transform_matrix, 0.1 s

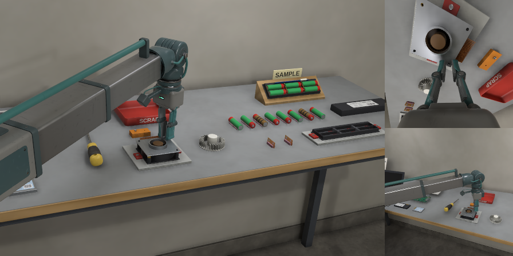R 722 550 850, 0 0 -100, -46 89 0, 14. Camera 193 -714 1501, 39 82 -42, 91 -40 7
matrix: -0.889 -0.458 0.002 0.722 -0.458 0.889 0.000 0.550 -0.002 -0.001 -1.000 0.850; gripper: 0.014

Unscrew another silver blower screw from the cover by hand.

matrix: -0.888 -0.460 0.002 0.722 -0.460 0.888 0.000 0.550 -0.002 -0.001 -1.000 0.850
